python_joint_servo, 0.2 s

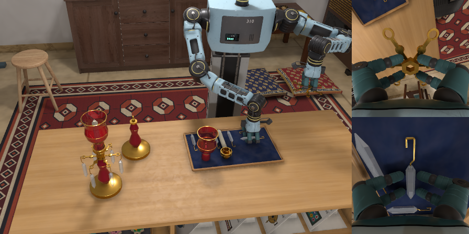R joints 53 -1 -76 60 51 -83 53, 471 38 -1, 0 -1 -100, 100 9 0, 20, tips 19 -18 109, 19 18 109, -19 18 109, -19 -18 109. L joints 56 68 -47 123 -94 106 -143, 397 278 245, 0 0 -100, -97 23 0, 22, tips 19 19 109, 19 -19 109, -19 -19 109, -19 19 109. Torso joints 680. Base. Camera 1699 -316 1118, -78 0 -62, 0 100 1
right.servo_j([0.933, -0.017, -1.332, 1.040, 0.894, -1.451, 0.931])
right.gripper.move(0.020)
right.move_thumb(0.019, -0.018, 0.109)
right.move_index(0.019, 0.018, 0.109)
right.move_middle(-0.019, 0.018, 0.109)
right.move_ring(-0.019, -0.018, 0.109)
left.servo_j([0.985, 1.181, -0.813, 2.142, -1.642, 1.854, -2.502])
left.gripper.move(0.022)
left.move_thumb(0.019, 0.019, 0.109)
left.move_index(0.019, -0.019, 0.109)
left.move_middle(-0.019, -0.019, 0.109)
left.move_ring(-0.019, 0.019, 0.109)
torso.move(0.680)
base.move(0.000, 0.000, 0.000)

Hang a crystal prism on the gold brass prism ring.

right.servo_j([0.931, -0.021, -1.334, 1.030, 0.890, -1.441, 0.927])
left.servo_j([0.986, 1.180, -0.813, 2.139, -1.642, 1.855, -2.504])
left.gripper.move(0.007)
left.move_thumb(0.019, 0.011, 0.104)
left.move_index(0.019, -0.007, 0.101)
left.move_middle(-0.019, -0.007, 0.101)
left.move_ring(-0.019, 0.007, 0.101)
